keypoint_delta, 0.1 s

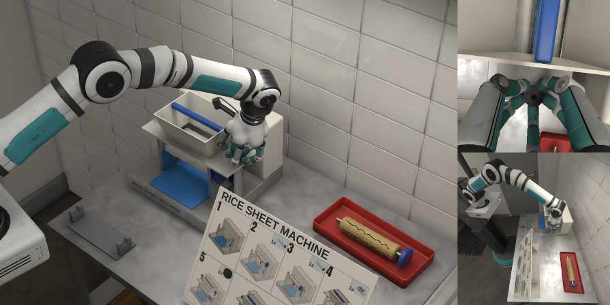R -7 1248 1467, -23 95 20, 97 22 5, 25, tips 0 -22 147, 20 -7 148, 13 16 146, -12 16 145, -19 -7 146. Base. Camera 1438, -2 65 76, 100 3 0

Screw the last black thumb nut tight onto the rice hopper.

R500502500515500515479498487t500506498i490505494m495498498r503497499l505501498 B500500500
